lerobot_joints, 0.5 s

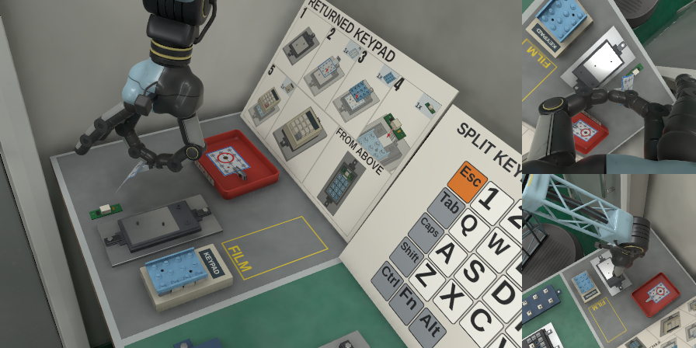R joints 30 42 41 104 -26 59 -86, 654 17 114, -23 4 -97, -31 94 12, 0, tips 0 -13 157, 30 113 166, 0 8 160, -30 113 166. Torso joints 474. Camera 178 -491 661, 65 42 -64, 57 -82 5
{"j1.pos": 29.8, "j2.pos": 42.1, "j3.pos": 41.4, "j4.pos": 103.5, "j5.pos": -26.1, "j6.pos": 59.4, "j7.pos": -85.8, "grip.pos": 0, "thumb_x.pos": 0.0, "thumb_y.pos": -13.3, "thumb_z.pos": 157.4, "index_x.pos": 30.3, "index_y.pos": 113.3, "index_z.pos": 165.6, "middle_x.pos": 0.0, "middle_y.pos": 7.7, "middle_z.pos": 159.7, "ring_x.pos": -30.3, "ring_y.pos": 113.4, "ring_z.pos": 165.8, "t1.pos": 473.7}

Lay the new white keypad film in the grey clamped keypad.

{"j1.pos": 31.4, "j2.pos": 43.0, "j3.pos": 44.2, "j4.pos": 104.1, "j5.pos": -33.4, "j6.pos": 62.4, "j7.pos": -103.2, "grip.pos": 0, "thumb_x.pos": 0.0, "thumb_y.pos": -12.1, "thumb_z.pos": 157.0, "index_x.pos": 30.3, "index_y.pos": 113.1, "index_z.pos": 165.4, "middle_x.pos": 0.0, "middle_y.pos": 5.0, "middle_z.pos": 158.5, "ring_x.pos": -30.3, "ring_y.pos": 113.7, "ring_z.pos": 165.2, "t1.pos": 473.7}
